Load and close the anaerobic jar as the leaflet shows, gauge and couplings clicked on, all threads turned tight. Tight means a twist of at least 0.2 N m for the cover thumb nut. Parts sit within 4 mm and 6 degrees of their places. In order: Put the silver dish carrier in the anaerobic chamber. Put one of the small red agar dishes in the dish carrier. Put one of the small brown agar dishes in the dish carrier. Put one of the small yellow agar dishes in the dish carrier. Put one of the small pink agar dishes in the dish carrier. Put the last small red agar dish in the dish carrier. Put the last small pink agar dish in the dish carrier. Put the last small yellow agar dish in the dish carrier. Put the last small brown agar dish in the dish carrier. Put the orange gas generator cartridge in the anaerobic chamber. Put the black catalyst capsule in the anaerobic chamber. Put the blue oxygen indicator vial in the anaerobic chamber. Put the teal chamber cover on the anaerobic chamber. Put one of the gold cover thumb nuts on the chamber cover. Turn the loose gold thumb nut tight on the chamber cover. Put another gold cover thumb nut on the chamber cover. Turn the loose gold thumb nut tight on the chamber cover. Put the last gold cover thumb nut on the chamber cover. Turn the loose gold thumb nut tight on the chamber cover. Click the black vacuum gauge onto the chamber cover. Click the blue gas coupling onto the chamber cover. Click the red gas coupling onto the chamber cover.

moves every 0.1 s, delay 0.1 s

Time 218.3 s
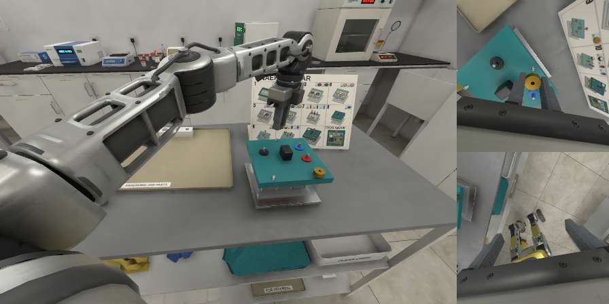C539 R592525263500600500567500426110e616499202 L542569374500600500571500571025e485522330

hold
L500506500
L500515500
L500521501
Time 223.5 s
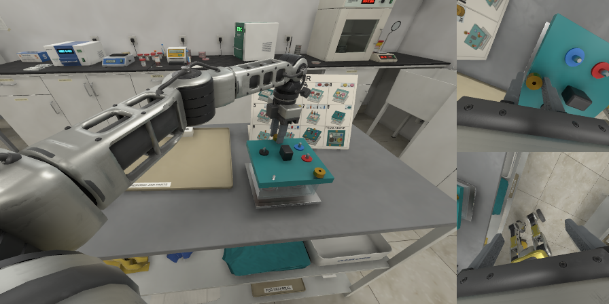C539 R592525263500600500567500426110e616499202 L542581374500600500527500404033e485529331

L500500500501444500500
L500500500501444500500
L500500500500445500500
L500500500500445500500e502496500
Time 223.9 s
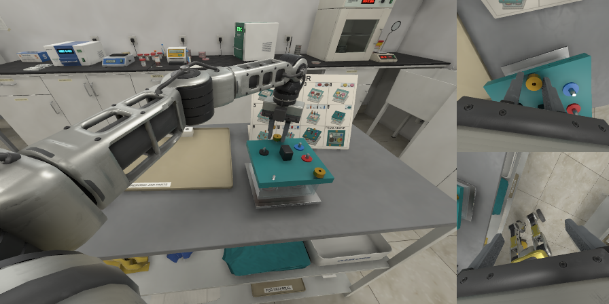C539 R592525263500600500567500426110e616499202 L542581374500600500594500465033e484529332

L501500500500444500500
L500499500500444500500
L500500500500444500500
L499500500500444500500
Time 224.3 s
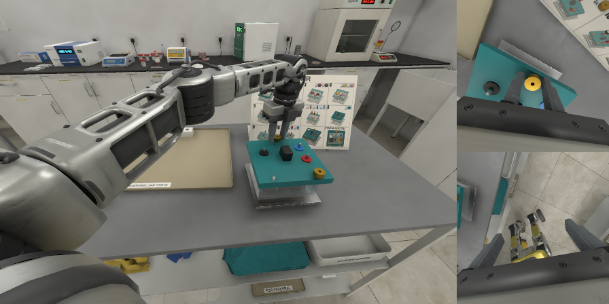C539 R592526263500600500567500426110e616499202 L543581374500600500589500546033e485528331

L500500500500444500500
L500500500500444500500
L500500500500445500500
L500500500500445500500
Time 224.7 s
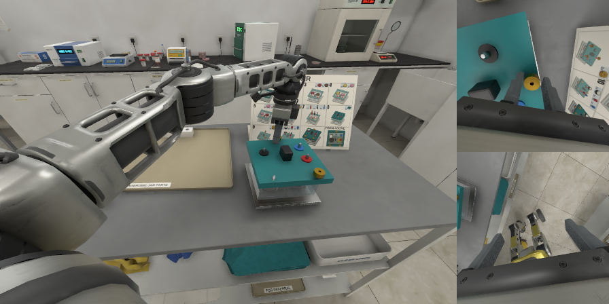C539 R592526263500600500567500426110e616499202 L543581374500600500525500597033e484528332

L500500500500448500500
L500501500500467500500
L500500500500488500500
hold
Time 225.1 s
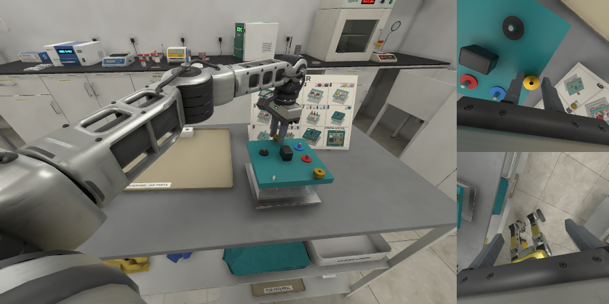C539 R592526263500600500567500426110e616499202 L543582374500600500466500594033e484528332

hold
L500500500500524500489
L500501500500547500500
L499501502500555500500
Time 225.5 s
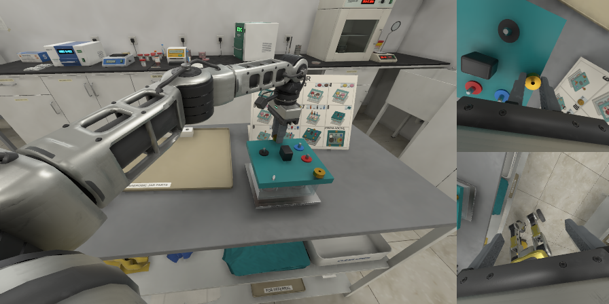C539 R592526263500600500567500426110e616499202 L543581374500600500489500599025e484528332

L499501501500556500500
L499501501500556500496
L499501502500556500500
L499501502500556500500
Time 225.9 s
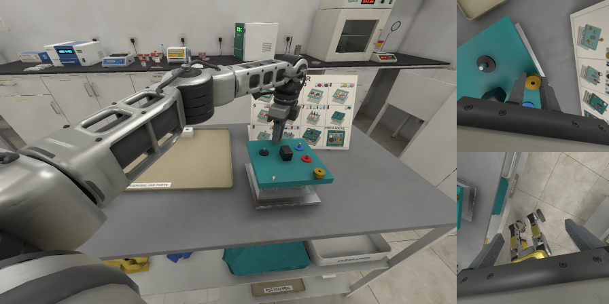C539 R592526263500600500567500426110e616499202 L543581374500600500566500575024e484528332

L499501502500556500500
L499501502500556500500
L499501502500555500500
L499501502500555500500
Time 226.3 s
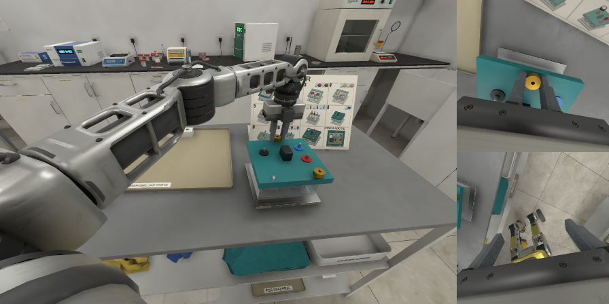C539 R592526263500600500567500426110e616499202 L543582374500600500599500511024e485529332

L499501502500556500500
L499501502500556500500
L499501502500556500500
L499501502500556500500
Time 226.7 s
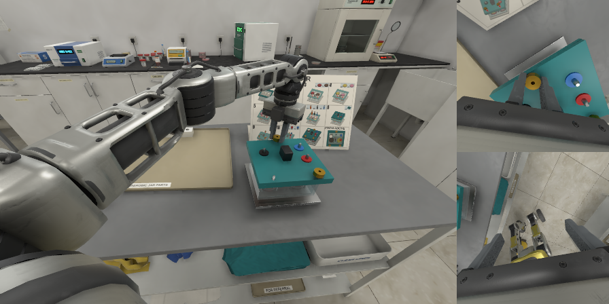C539 R592526263500600500567500426110e616499202 L543582374500600500575500434024e485529332

L499501502500556500500
L499501502500556500500
L499501502500555500500
L499501502500555500500
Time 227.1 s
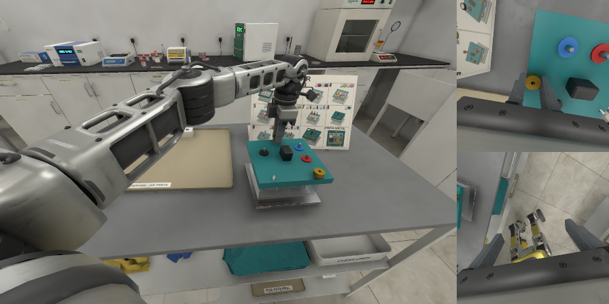C539 R592526263500600500567500426110e616499202 L543582374500600500501500400024e485529332

L499501502500556500500
L499501502500556500500
L499501501500556500500
L499501501500556500500
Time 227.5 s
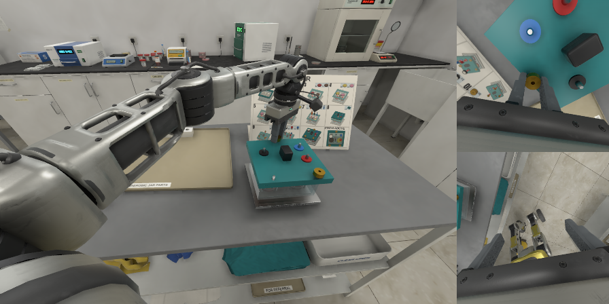C539 R592526263500600500567500426110e616499202 L543582374500600500420500440024e484529332

L499501501500556500500
L499501501500556500500
L499501501500556500500
L499501501500555500500
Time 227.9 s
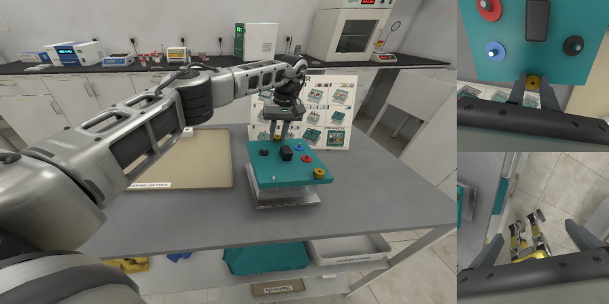C539 R592526263500600500567500426110e616499202 L543582374500600500402500520024e484529332

L499501501500552500500
L499501501500533500500
hold
hold
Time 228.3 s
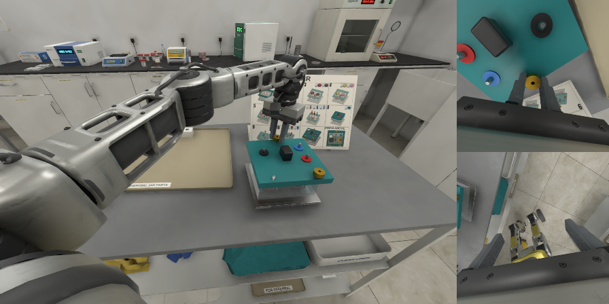C539 R592526263500600500567500426110e616499202 L543582374500600500429500571024e484530332

hold
L499501501500477500510
L499501501500453500509
L499501501500444500500
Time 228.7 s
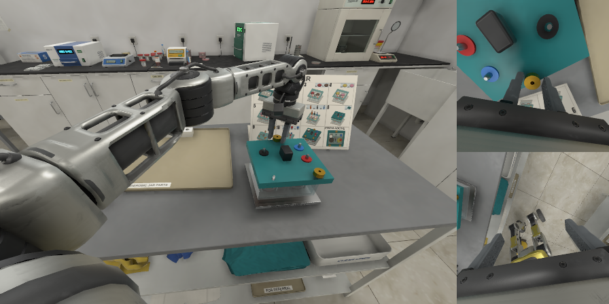C539 R592526263500600500567500426110e616499202 L543582374500600500416500554034e484530332

L500500500500444500500
L500500500500444500500
L500500500500444500500
L500500500500444500500
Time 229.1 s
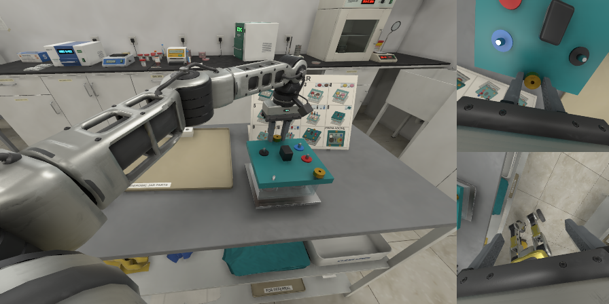C539 R592526263500600500567500426110e616499202 L543582374500600500401500484033e484530332

L501500500500445500500
L501500500500445500500
L500500500500444500500
L499500500500444500500
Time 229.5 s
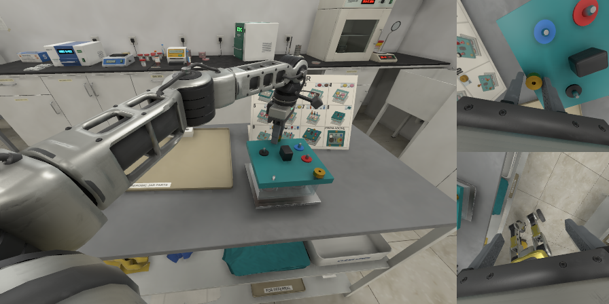C539 R592526263500600500567500426110e616499202 L543582374500600500455500411033e485530331

L499499500500444500500
L500499500500444500500
L501500500500444500500
L501500500500444500500
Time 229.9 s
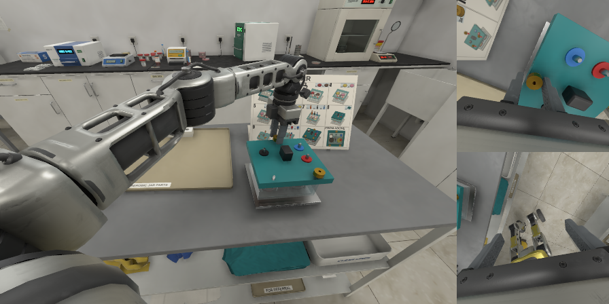C539 R592526263500600500567500426110e616499202 L543582374499600500536500407033e485529331

L500500500500444500500
L500500500501444500500
L500500500501444500500
L500500500500445500500
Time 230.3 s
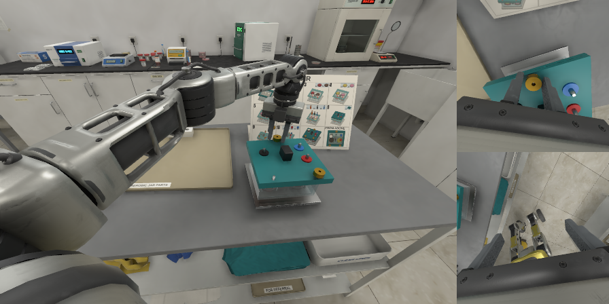C539 R592526263500600500567500426110e616499202 L543582374500600500594500465033e485529331

L500500500500445500500
L500500499500444500500
L500500500500444500500e498496499
L500500500500444500500
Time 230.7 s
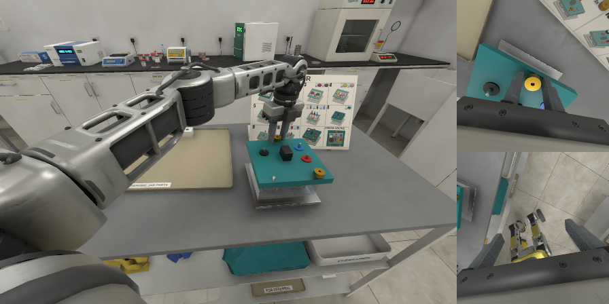C539 R592526263500600500567500426110e616499202 L543582374500600500593500536033e484529332

L500500500500444500500
L500500500500444500500
L500500500500444500500
L500500500500444500500
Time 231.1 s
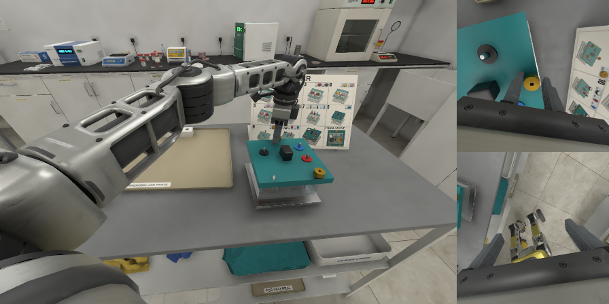C539 R592525263500600500567500426110e616499202 L543582374500600500535500593033e484528331

L500500500500448500500
L500500500500468500500
L500500500500489500500
L500500500500498500500
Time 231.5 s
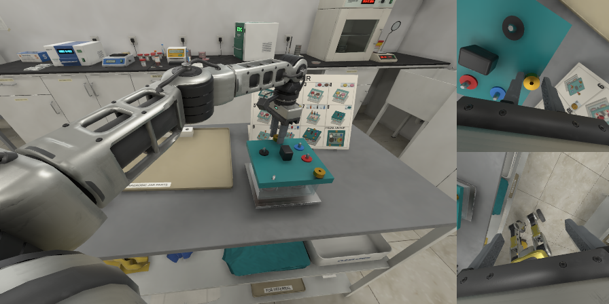C539 R592525263500600500567500426110e616499202 L543582374500600500467500594033e484528331

hold
hold
L500500500500524500489
L500501500500547500500
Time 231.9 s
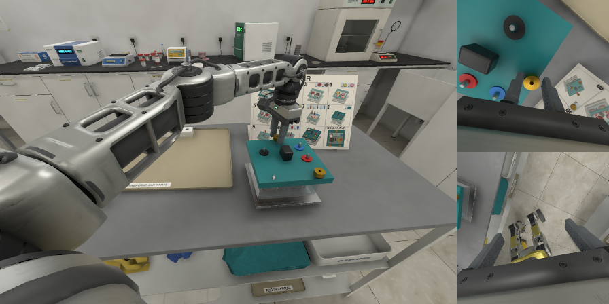C539 R592525263500600500567500426110e616499202 L543582374500600500466500594033e484528331

L500501500500555500500
L499501501500555500495
L499501501500556500500
L499501502500556500500
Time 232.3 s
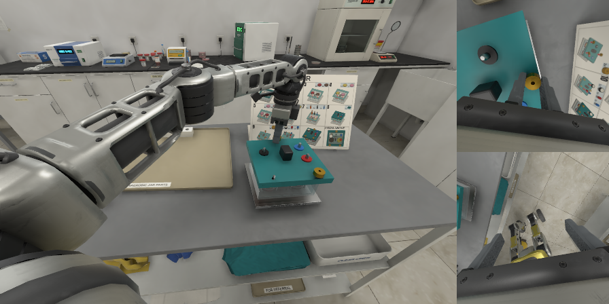C539 R592525263500600500567500426110e616499202 L543582374500600500549500587025e484528332

L499501501500556500500
L499501501500556500500
L499501501500556500500
L499501501500556500500
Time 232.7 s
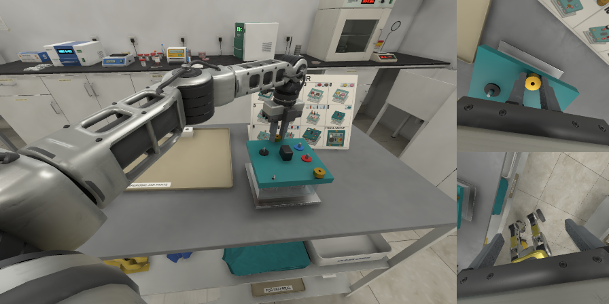C539 R592526263500600500567500426110e616499202 L543582374500600499595500532024e485528331

L499501501500556500500
L499501501500555500500
L499501501500555500500
L499501501500556500500
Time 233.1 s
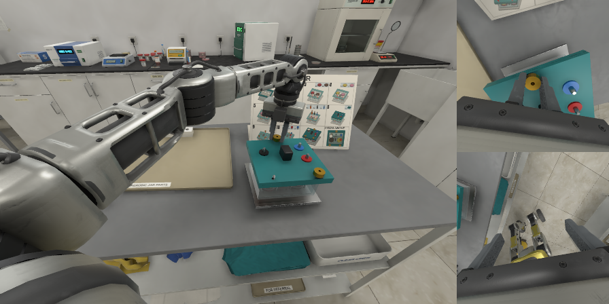C539 R592526263500600500567500426110e616499202 L543582374500600500582500442024e485529331

L498501501500556500500
L498501501500556500500
L498501501500556500500
L498501501500556500500
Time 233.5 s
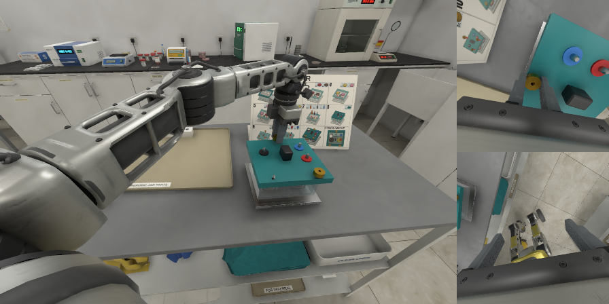C539 R592526263500600500567500426110e616499202 L543582374500600500511500401024e485529331

L498501502500555500500
L498501502500555500500
L498501502500556500500
L498501502500556500500
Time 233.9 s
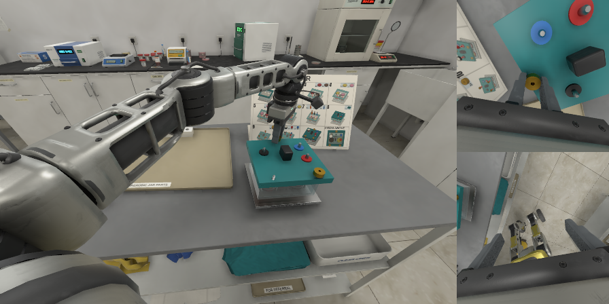C539 R592526263500600500567500426110e616499202 L543582374500600500434500425024e484529332

L498501502500556500500
L498501502500556500500
L499501502500556500500
L499501502500555500500
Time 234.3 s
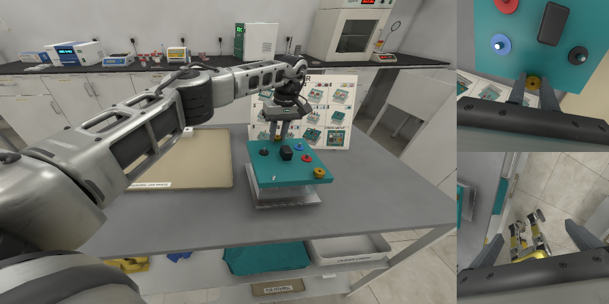C539 R592526263500600500567500426110e616499202 L543582374500600500400500499024e484529332

L499501502501555500500
L499501502501552500500
L499501502500533500500
L499501502500512500500
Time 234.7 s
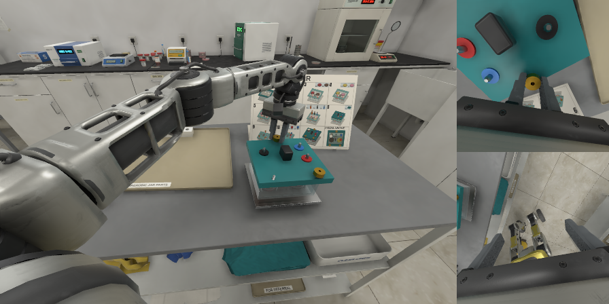C539 R592525263500600500567500426110e616499202 L543582374500600500423500564024e484529332

hold
hold
L499501502500476500510
L499501502500453500509
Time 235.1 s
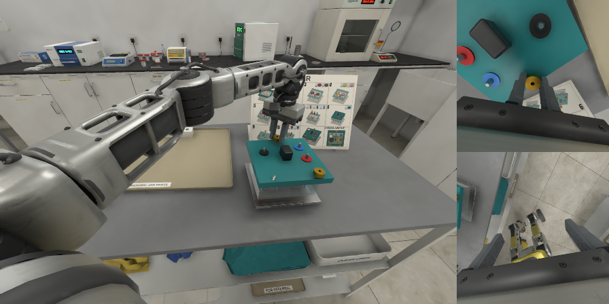C539 R592525263500600500567500426110e616499202 L543582374500600500428500570027e484530332

L500501501500444500500
L501500499500444500500
L501500499500444500500
L500500500500444500500
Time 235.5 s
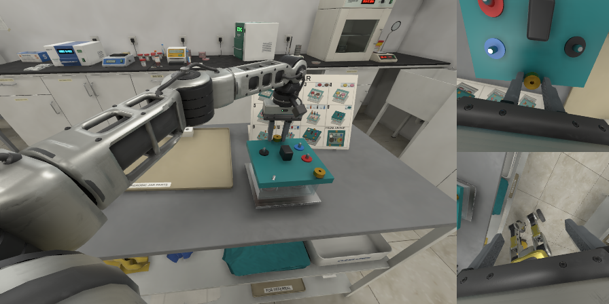C539 R592525263500600500567500426110e616499202 L543582374500600500400500505033e484530332

L500500500500444500500
L500499500500444500500
L500499500500444500500
L500500500500444500500
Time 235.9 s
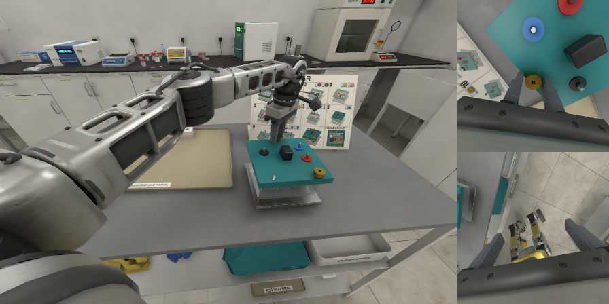C539 R592525263500600500567500426110e616499202 L542582374500600500438500422033e484530332

L500500500500444500500
L500500500500444500500
L500500500500444500500
L500500500500445500500
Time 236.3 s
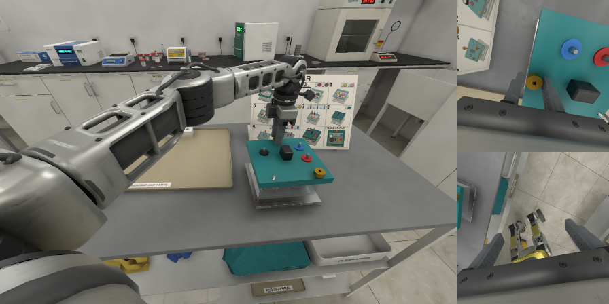C539 R592525263500600500567500426110e616499202 L542582374500600500506500400033e484529332

L500500500500445500500
L500500500500444500500
L500500500500444500500
L500500500500444500500
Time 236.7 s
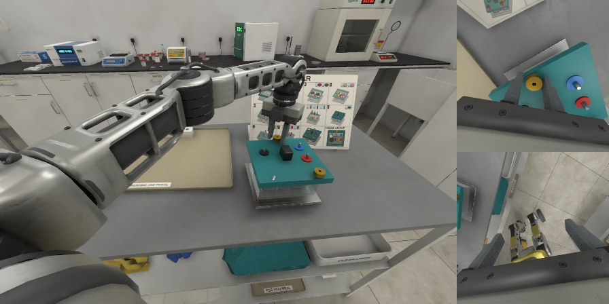C539 R592525263500600500567500426110e616499202 L542582374500600500584500446033e484529332

L500500500500444500500
L500500500500444500500
L500500500500444500500
L500500500500444500500
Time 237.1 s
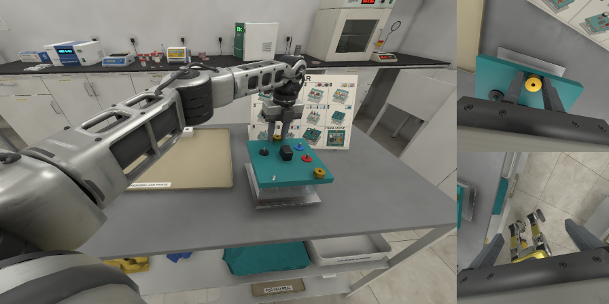C539 R592525263500600500567500426110e616499202 L542582374500600500596500527033e484529332

L500500500500444500500
L500500500500444500500e501496500
L500500500499444500500
L501500500499444500500
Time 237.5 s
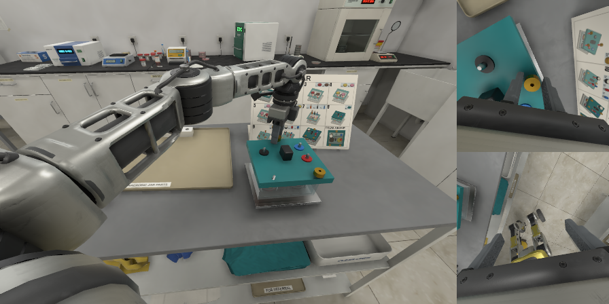C539 R592525263500600500567500426110e616499202 L542582374500600500554500584033e484529332

L500500499500444500500
L500500500500448500500
L500500500500468500500
L500501500500488500500
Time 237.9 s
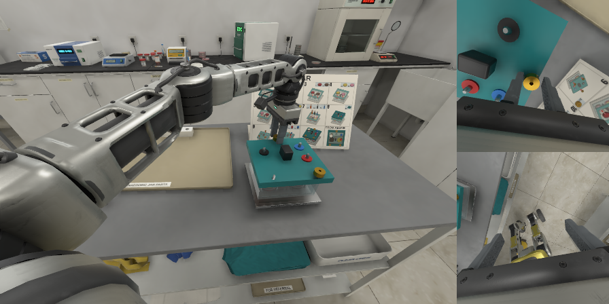C539 R592525263500600500567500426110e616499202 L543582374501600500469500595033e484528332

hold
hold
L500500500500524500489
L500500500500547500500
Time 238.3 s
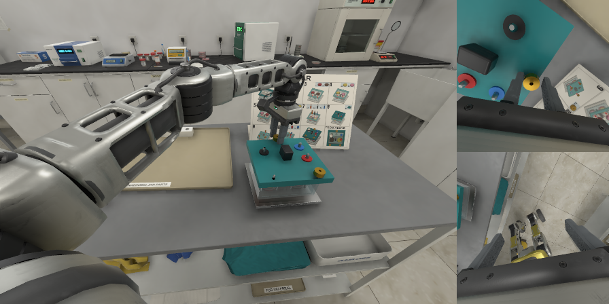C539 R592525263500600500567500426110e616499202 L543582374501600500469500595031e484528332

L499500502500555500500
L499500501500556500500
L499500501500557500494
L499500501500557500500
